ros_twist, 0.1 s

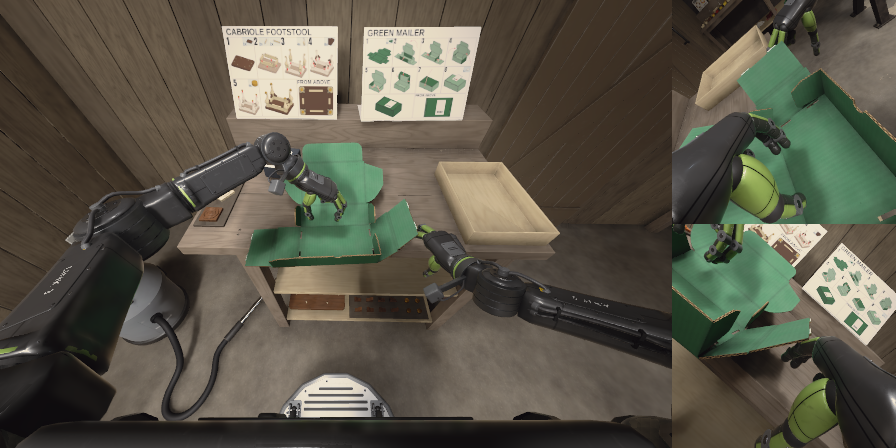R 434 -226 906, 40 9 -91, 89 20 41, 92, tips 15 -7 124, 24 100 125, 6 100 125, -10 40 66, -22 39 59. L 529 31 954, -3 0 -100, -4 100 0, 56, tips 15 -12 124, 24 -82 125, 6 -82 125, -10 -40 66, -22 -39 59. Base. Head 0 49. Camera 101 -2 1409, 66 0 -75, 0 -100 0

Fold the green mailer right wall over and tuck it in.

right_twist: {linear: {x: 0.000, y: 0.000, z: 0.000}, angular: {x: 0.00, y: 0.00, z: 0.00}}
right_gripper: {position: 0.092}
right_thumb: {thumb_x: 0.000, thumb_y: 0.000, thumb_z: 0.000}
right_index: {index_x: 0.000, index_y: 0.000, index_z: 0.000}
right_middle: {middle_x: 0.000, middle_y: 0.000, middle_z: 0.000}
right_ring: {ring_x: 0.000, ring_y: 0.000, ring_z: 0.000}
right_little: {little_x: 0.000, little_y: 0.000, little_z: 0.000}
left_twist: {linear: {x: 0.073, y: 0.173, z: 0.040}, angular: {x: 0.00, y: 0.32, z: -0.09}}
left_gripper: {position: 0.047}
left_thumb: {thumb_x: -0.002, thumb_y: 0.023, thumb_z: 0.001}
left_index: {index_x: 0.000, index_y: -0.091, index_z: 0.000}
left_middle: {middle_x: 0.000, middle_y: -0.080, middle_z: 0.000}
left_ring: {ring_x: 0.000, ring_y: 0.000, ring_z: 0.000}
left_little: {little_x: 0.000, little_y: 0.000, little_z: 0.000}
cmd_vel: {linear: {x: 0.000, y: 0.000}, angular: {z: 0.00}}
head: {pan: 0.00, tilt: 0.00}
